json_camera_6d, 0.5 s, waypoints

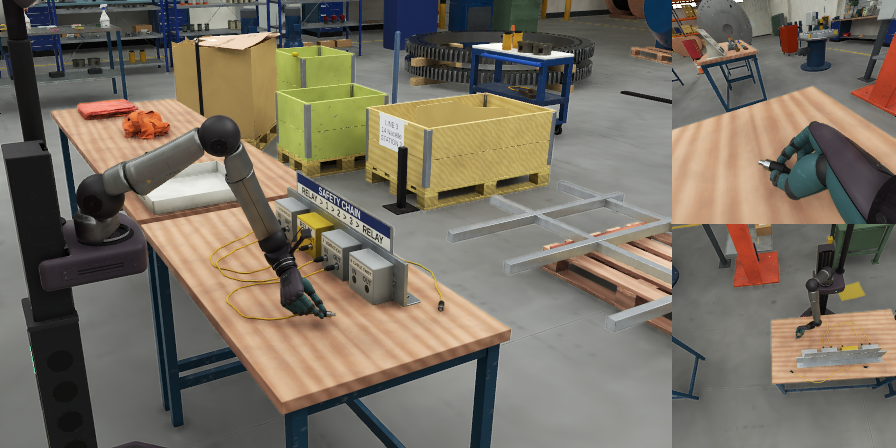R -42 229 1827, 67 72 17, -18 38 -91, 4, tips 18 32 124, 17 57 126, 6 45 63, -10 42 56, -22 41 51. Base. Camera 915, 0 -93 -37
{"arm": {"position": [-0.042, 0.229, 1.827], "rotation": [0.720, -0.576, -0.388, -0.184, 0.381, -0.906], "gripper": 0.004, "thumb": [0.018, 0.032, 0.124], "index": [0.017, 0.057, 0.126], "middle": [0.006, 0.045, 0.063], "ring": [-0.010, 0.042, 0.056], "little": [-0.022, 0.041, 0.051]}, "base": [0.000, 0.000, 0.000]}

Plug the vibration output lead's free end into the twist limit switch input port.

{"arm": {"position": [-0.041, 0.155, 1.906], "rotation": [0.728, -0.680, -0.087, 0.225, 0.357, -0.907], "gripper": 0.000, "thumb": [0.019, 0.042, 0.121], "index": [0.018, 0.047, 0.122], "middle": [0.006, 0.044, 0.063], "ring": [-0.010, 0.043, 0.056], "little": [-0.021, 0.041, 0.051]}, "base": [0.000, 0.000, 0.000]}
